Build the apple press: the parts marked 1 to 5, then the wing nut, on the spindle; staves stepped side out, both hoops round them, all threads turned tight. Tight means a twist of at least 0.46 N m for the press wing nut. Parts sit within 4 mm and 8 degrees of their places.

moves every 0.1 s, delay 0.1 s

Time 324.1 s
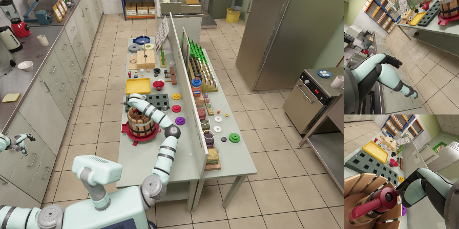C548 R454739489504599517525483595000t517537567i514544606m505536563e504721415 L317720391500600500506500400078t513506604i518415605m503416605e300715307

Ri500496499
Ri500496499
hold
R502495500i501493498
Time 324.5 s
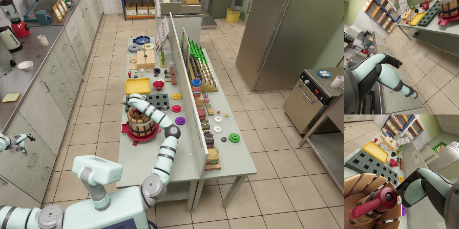C548 R454739489504599517525483595000t517537567i514544606m505536563e504721415 L316720391501600500506500400078t513506604i518415605m503416605e300715307

R498489502i501492497
R498476501i501493497
R500464498
R510463488498500501500i500499500
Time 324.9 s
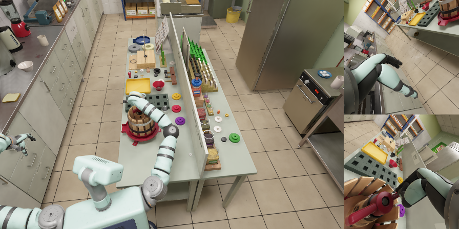C548 R453732490504599516525483595000t517537567i515536603m505536563e500717415 L317720391500600500506500400078t513506604i518415605m503416605e300715307

R523469476496500502500i500502501
R533476469494500502500i499503501
R538482467493500502500i500502501
R538488466493500502500i499504501
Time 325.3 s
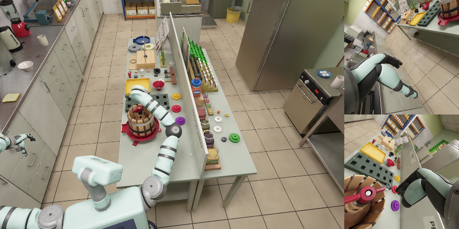C548 R463720480502599510526490596000t517537567i515537603m505536563e511712409 L317720391501600500506500400078t513506604i518415605m503416605e300715307

R536492467493500501500
R530495473494500501500i500501500
R522497480496500501500i500501501
R512498488i500501500
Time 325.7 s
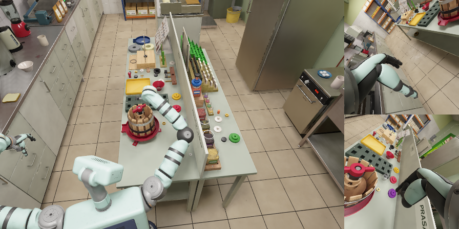C548 R478718468500600502525498597000t517537567i515538604m505536563e523711402 L317720391500600500506500400078t513506604i518415605m503416605e300715307

hold
Ri500502501
R500499499
hold
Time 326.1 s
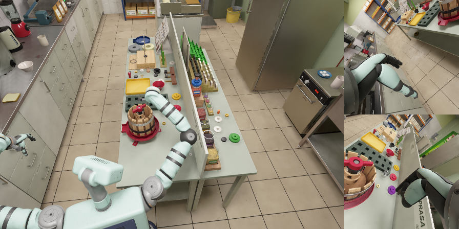C548 R479717466500600501526499597000t517537567i515540605m505536563e524711401 L317720391500600500506500400078t513506604i518415605m503416605e300715307

hold
R500498498
R499498498
R499498499
hold
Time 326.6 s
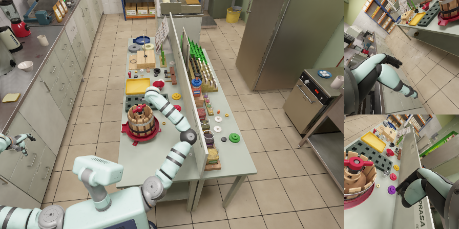C548 R479717466500600501526499597000t517537567i515541605m505536563e524710401 L317720391500600500506500400078t513506604i518415605m503416605e300715307

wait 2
Rt500500504i499505501m500500502
Rt499496521i499519504m499502515
Rt497477535i500534503m498515532
Rt496457531i502542499m498543539
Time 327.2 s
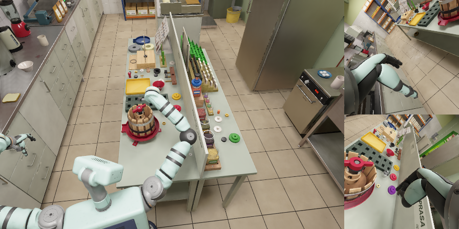C548 R479717466500600501526499597000t517536579i514549607m505536571e524710401 L317720391500600500506500400078t513506604i518415605m503416605e300715307

Rt497458518i504532497m499547529
Rt498470504i503520496m500540512
Rm500521501
Rt500495499m500509499
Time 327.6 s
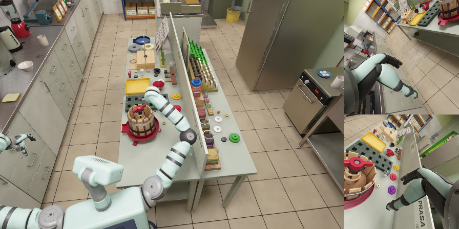C548 R479717466500600501526499597075t513495605i517584606m503581606e524710401 L317720391500600500506500400078t513506604i518415605m503416605e300715307

hold
hold
hold
hold
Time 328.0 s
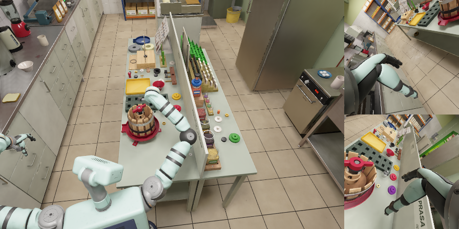C548 R479717466500600501526499597081t513490603i517589604m503590605e524710401 L317720391500600500506500400078t513506604i518415605m503416605e300715307

hold
hold
hold
hold
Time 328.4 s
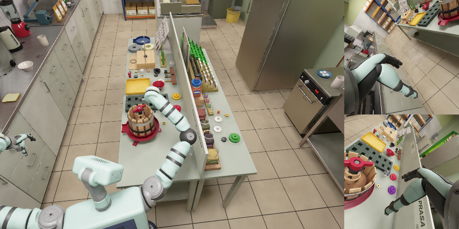C548 R479717466500600501526499597081t513490603i517589604m503590605e524710401 L317720391500600500506500400078t513506604i518415605m503416605e300715307

hold
hold
hold
hold
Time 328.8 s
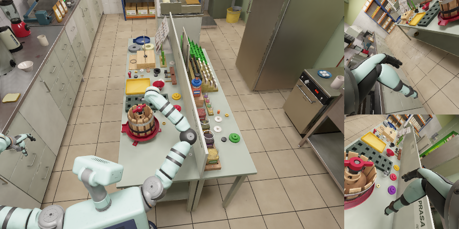C548 R479717466500600501526499597081t513490603i517589604m503590605e524710401 L317720391500600500506500400078t513506604i518415605m503416605e300715307

done
